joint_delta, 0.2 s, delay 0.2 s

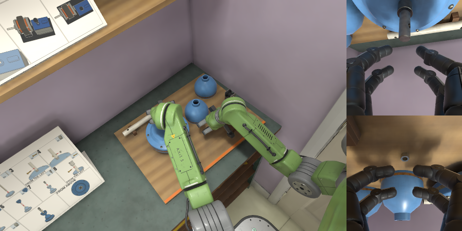R joints -8 -16 36 97 28 -106 -48, 538 -159 901, 50 -2 -87, 4 100 0, 23, tips 18 -20 131, 18 20 130, -18 20 130, -18 -20 130. L joints -20 -11 82 40 22 -81 -65, 649 -8 1021, 63 -21 -75, 32 95 0, 34, tips 18 25 147, 18 -26 147, -18 -25 147, -18 25 147. Torso joints 735. Base. Camera 130 231 1786, 50 -28 -82, -63 -77 -12

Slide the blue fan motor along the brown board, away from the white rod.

R500500500499500500500499t500500500i500500500m500500500r500500500 L504511486493506511486493t500495500i500505500m500505500r500495500 B500500500
